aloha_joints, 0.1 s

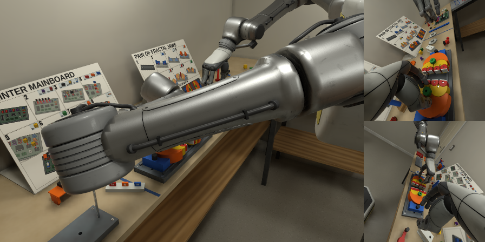R joints 84 82 -97 136 84 -30 1, 499 -198 183, 0 0 -100, 34 94 0, 34, tips 14 25 134, 25 76 135, 7 76 135, -11 44 71. L joints 58 53 -78 125 43 -51 41, 539 62 84, -2 1 -100, -59 81 1, 34, tips 14 -26 134, 26 -75 135, 7 -76 135, -11 -44 71. Torso joints 737. Base. Camera 98 682 533, 47 -76 -45, -85 -53 0
[1.010, 0.924, -1.367, 2.185, 0.753, -0.888, 0.708, 0.33, 0.014, -0.026, 0.134, 0.026, -0.075, 0.135, 0.007, -0.076, 0.135, -0.011, -0.044, 0.071, 1.465, 1.433, -1.692, 2.375, 1.466, -0.522, 0.014, 0.33, 0.014, 0.025, 0.134, 0.025, 0.076, 0.135, 0.007, 0.076, 0.135, -0.011, 0.044, 0.071, 0.737, 0.000, 0.000, 0.000]

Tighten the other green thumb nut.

[0.889, 0.815, -1.288, 2.235, 0.459, -1.267, 1.186, 0.30, 0.014, -0.028, 0.134, 0.026, -0.074, 0.135, 0.007, -0.074, 0.135, -0.011, -0.044, 0.071, 1.465, 1.433, -1.693, 2.374, 1.467, -0.522, 0.014, 0.33, 0.015, 0.025, 0.133, 0.025, 0.076, 0.136, 0.006, 0.076, 0.135, -0.011, 0.044, 0.071, 0.737, 0.000, 0.000, 0.000]
